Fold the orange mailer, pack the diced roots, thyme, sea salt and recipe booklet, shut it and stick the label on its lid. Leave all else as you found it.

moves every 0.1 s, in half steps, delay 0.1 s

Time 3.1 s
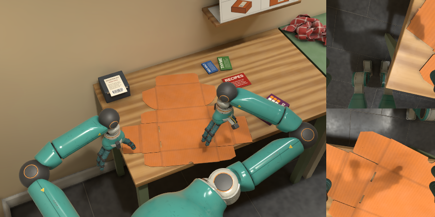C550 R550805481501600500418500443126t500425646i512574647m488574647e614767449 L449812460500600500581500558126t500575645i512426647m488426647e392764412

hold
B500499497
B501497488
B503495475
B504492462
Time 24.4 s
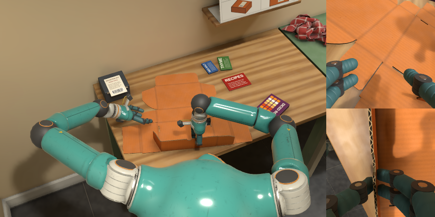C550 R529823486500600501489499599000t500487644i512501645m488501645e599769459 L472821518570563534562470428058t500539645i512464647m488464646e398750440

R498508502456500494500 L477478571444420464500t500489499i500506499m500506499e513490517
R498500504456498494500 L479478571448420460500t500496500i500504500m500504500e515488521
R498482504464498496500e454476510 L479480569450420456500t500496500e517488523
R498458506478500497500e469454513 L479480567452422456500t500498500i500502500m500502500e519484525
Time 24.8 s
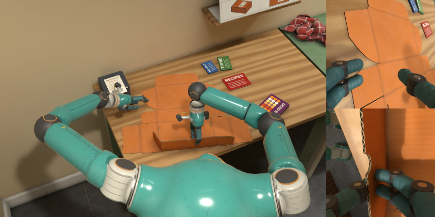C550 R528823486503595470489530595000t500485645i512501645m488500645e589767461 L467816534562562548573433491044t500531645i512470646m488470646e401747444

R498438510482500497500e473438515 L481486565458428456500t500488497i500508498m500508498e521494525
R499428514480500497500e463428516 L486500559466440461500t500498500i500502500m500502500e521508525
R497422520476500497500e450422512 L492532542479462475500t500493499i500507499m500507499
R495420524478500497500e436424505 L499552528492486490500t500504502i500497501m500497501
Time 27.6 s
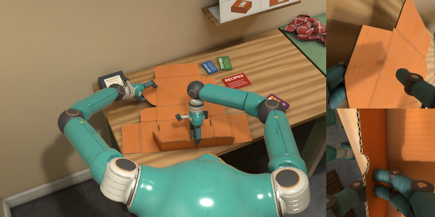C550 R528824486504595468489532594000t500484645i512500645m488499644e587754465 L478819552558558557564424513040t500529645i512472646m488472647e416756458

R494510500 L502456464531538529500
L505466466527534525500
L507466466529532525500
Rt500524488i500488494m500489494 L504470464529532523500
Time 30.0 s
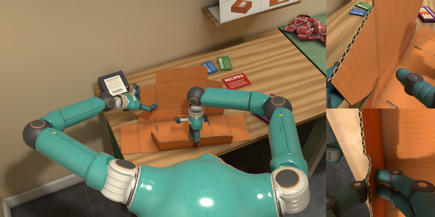C550 R527824486503598480489520597000t500486644i512500644m488500644e592750465 L480800522568555548562491422039t500529645i512472646m488474646e395743436

R500510498482498499500i500488494m500487494 L497518564467462477500m500501500
L496520552471466479500
R500508494496500500500 L496522552471468477500m500499500
L496526548471468477500
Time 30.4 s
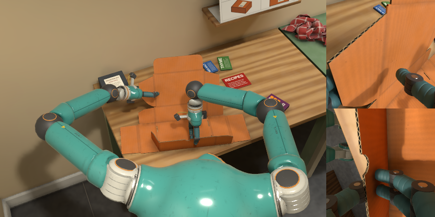C550 R527824486503595469489531594000t500485645i512500644m488500645e586753465 L480804536564556552576461448039t500529645i512472646m488474646e402747446

Rt500524487 L496528542471468477500e527504529
L494528540471466477500m500499500e527504529
L491530534471468477500m500499500e523512523
L484550507475472479500
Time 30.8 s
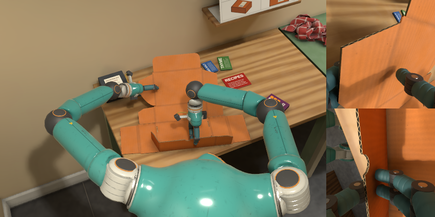C550 R527824486503595469489531594000t500485645i512500644m488500645e586753465 L479810545561557554576439478039t500529645i512472646m488473646e408749452

L475562477481480485500
L478552461502512502500
L486530463525546517500
L489522464535562525500
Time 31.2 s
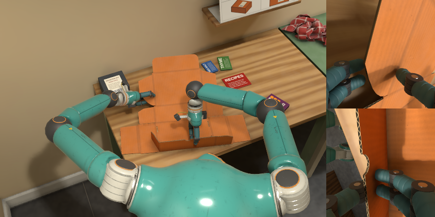C550 R527824486503595469489531594000t500485645i512500644m488500645e586753465 L475821540563558551574435482040t500529645i512472646m488472646e407756450

L489520466539564526500
L491520466539564526500
L491522466537566526500e508522500
L491522466537566526500e510512506
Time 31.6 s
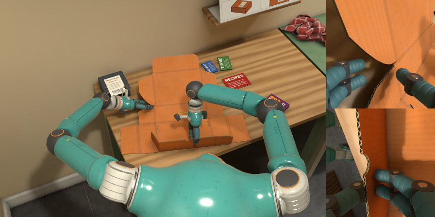C550 R527824486503595469489531594000t500485645i512500644m488500645e586753465 L473825532573559535563460434040t500529645i512472646m488472646e406768445

L493520466535560525500e508506506
L497518466521538515500
L501514470506514506500
L501508482
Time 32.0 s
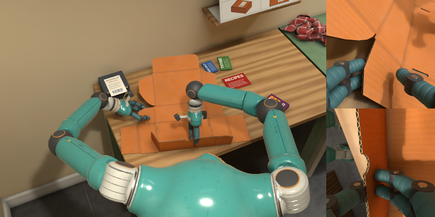C550 R527824486503595469489531594000t500485645i512500644m488500645e586753465 L471829524575563521539483410040t500529645i512472646m488472646e407769445

Ri500488495m500488495 L502502494500500500500
hold
hold
R500510500498498498500 L496494494500498500500
R498510502498496498500 L493488484502498500500
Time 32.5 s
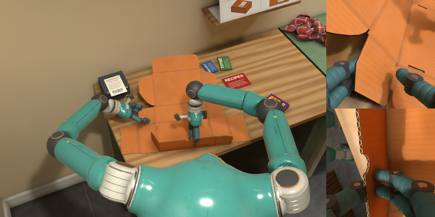C550 R527824486503595469489531594000t500485645i512500645m488500645e586753465 L472830523574564520539483410040t500529645i512472646m488472646e406770443

L497478472506502502500
R500510498 L504472464506504502500i500501500
L510470458506506502500i500502500
L516474455506506502500i500503500
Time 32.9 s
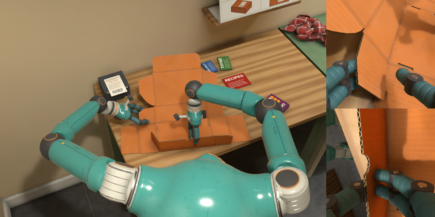C550 R527824486504595468488532594000t500485645i512500645m488500645e585753465 L471825518574564522539487409041t500529645i512470647m488472646e401766439

L524478457506506502500
L534480463i500504499
L545482474i500505499
L556484488498498498500i500506499
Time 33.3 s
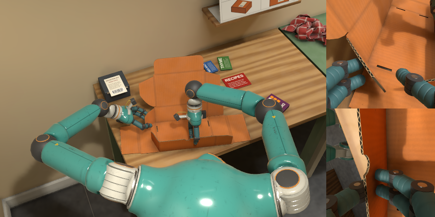C550 R527824486504595468488532594000t500485645i512500645m488500645e585753465 L476820509574564522536491407041t500529645i512469647m488472646e397761434

L564490505494496498500e519494533
L569504517492496498500e530504545
L561518521494496498500
L545528518
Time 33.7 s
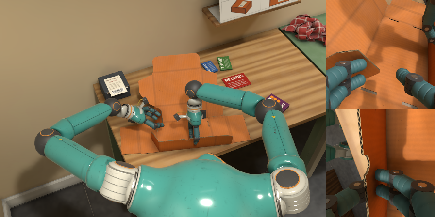C550 R527824486504595468488532594000t500485645i512500645m488500645e585753465 L489818508574564522538487408039t500529645i512474646m488472646e400760440

L506508502
L465488485498498500500i500499500
L413482490
L388490503498500496500i500498500
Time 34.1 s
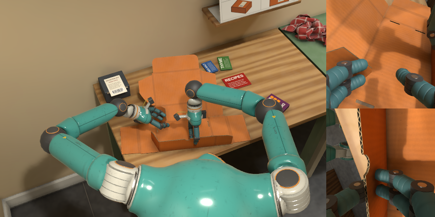C550 R527824487504595468488532594000t500485645i512500645m488500645e585753465 L491820509574564522539485409038t500529645i512475646m488472646e402761442

L419498515489502480500i500497500
L469506523479504465500
Rt500525486i500489495m500490495 L495510528472506459500
L499508526472506461500
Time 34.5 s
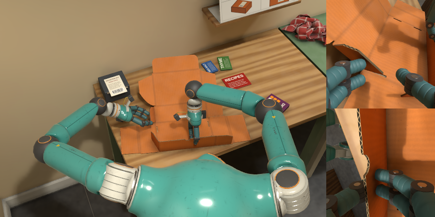C550 R527824486504595469488532594000t500485645i512500645m488500645e585753465 L475819511582555516536473411039t500529645i512473646m488472646e399766436

L501504516483504475500
hold
L500500502
hold
